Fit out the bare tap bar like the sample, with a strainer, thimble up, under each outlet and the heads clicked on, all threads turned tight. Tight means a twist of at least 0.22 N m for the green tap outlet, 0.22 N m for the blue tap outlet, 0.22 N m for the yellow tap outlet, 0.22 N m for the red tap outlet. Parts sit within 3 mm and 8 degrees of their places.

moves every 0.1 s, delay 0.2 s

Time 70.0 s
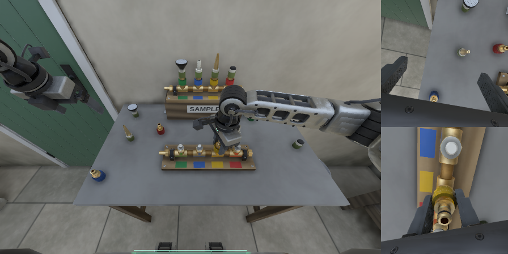C550 R525611312500600500488500599034e593555289 L414576326501594534600500499110e374552253 E500549

R500500500500557500500
R500500500500557500500e501505498
R500500500500557500500
R500500500500557500500
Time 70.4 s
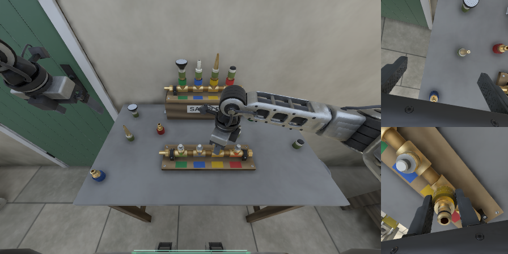C550 R525611312500600500574500567034e593558288 L414576326501594534600500499110e374552253 E500549

R500500500500557500500
R500500500500556500500
R500500500500548500500
R500500500500540500500
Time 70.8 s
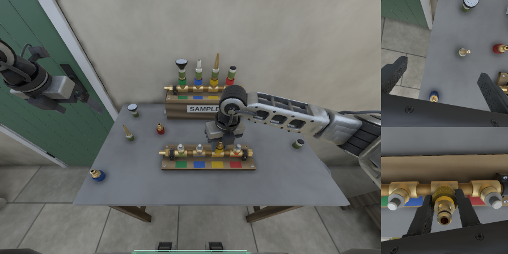C550 R525611312500600500600500499034e593562287 L414575326501594534600500499110e374552253 E500549

R500500500500538500500
R500500500500538500500
R500500500500538500500
R500500500500535500500
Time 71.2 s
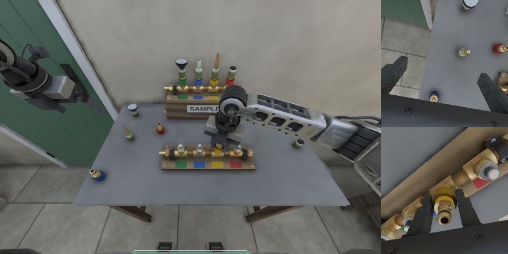C550 R525611312500600500584500446033e592565286 L414575326501594534600500499110e374552253 E500549

R500500500500524500500
R501500501500511500500
hold
hold
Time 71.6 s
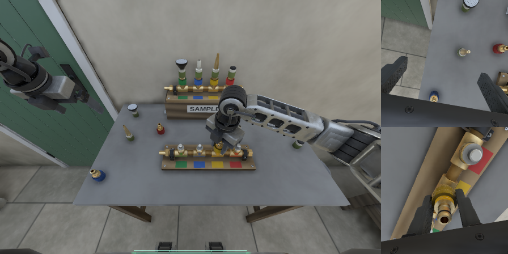C550 R525611312500600500564500423034e591567286 L414575326501594534600500499110e374552253 E500549

R501500500500503500520
hold
hold
hold
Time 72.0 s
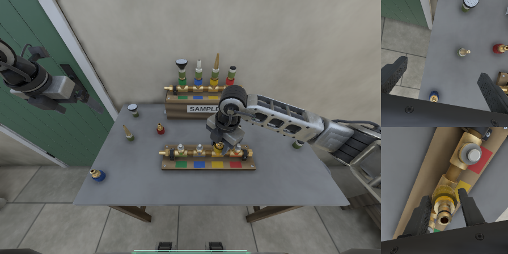C550 R525611312500600500562500422054e591567285 L414575326501594534600500499110e374552253 E500549

R501494501
R503481503
R512475511501496500500e511476505
R524477521503489501500e522471499
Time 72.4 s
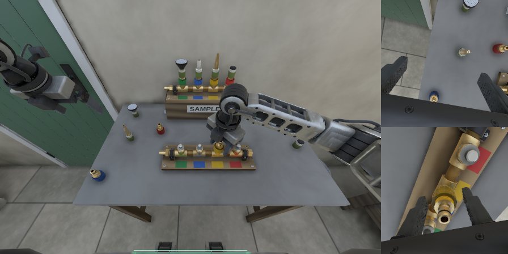C550 R526606313500600500563500422054e592565286 L414575326501594534600500499110e374552253 E500549

R534487530505481502500
R538499534507474502500
R539505536509469501500
R539507536511467500500
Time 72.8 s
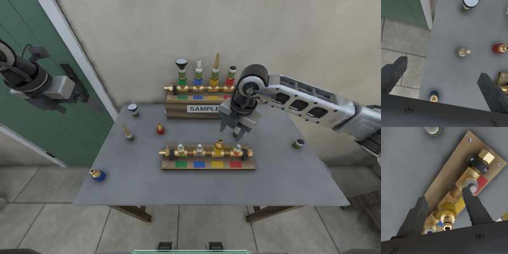C550 R539602325497600507580506441054e601556283 L414575326501594534600500499110e374552253 E500549

R539508536512466499500
R539508535512465497500
R539508535512466496500
R539508535512467496500
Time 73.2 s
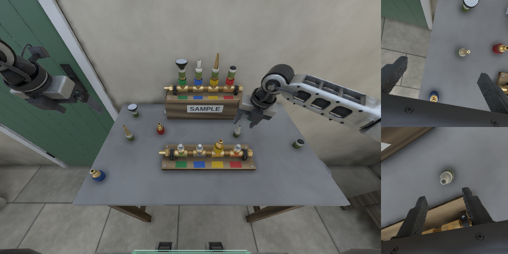C550 R556605340492598520599511488054e609553276 L414575326501594534600500499110e374552253 E500549

R539508535512470496500
R538507534511474496500
R533506529508481496500
R525505522505490498500
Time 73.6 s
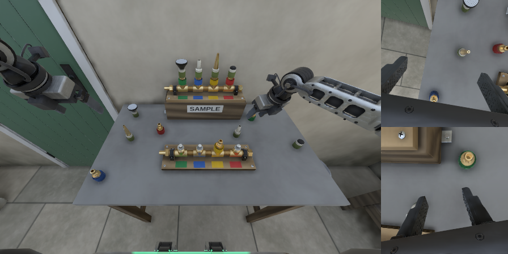C550 R573608355486594531594504533054e612553273 L414575326501594534600500499110e374552253 E500549

R515503514
R506501506
hold
hold
